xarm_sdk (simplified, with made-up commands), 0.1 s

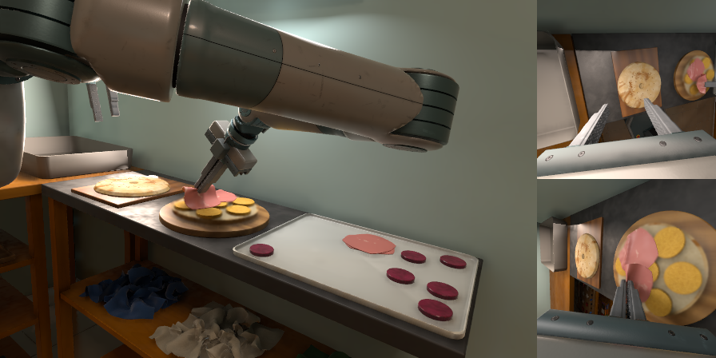R 546 -138 88, 19 61 -77, -23 -74 -63, 4. L 684 292 224, -6 -26 -96, -21 -94 27, 80. Base. Camera -198 -564 307, 92 32 -22, 34 -94 8
right.set_servo_cartesian([545.8, -137.6, 88.0, -140.6, 0.0, -17.0])
right.set_gripper_position(24)
left.set_servo_cartesian([684.1, 291.7, 224.5, 164.3, -0.1, -12.5])
left.set_gripper_position(531)
base.move(0.0, 0.0, 0.0)

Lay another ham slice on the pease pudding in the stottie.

right.set_servo_cartesian([548.7, -129.2, 74.2, -133.4, 0.0, -17.0])
right.set_gripper_position(34)
base.move(-0.1, 0.1, 0.0)
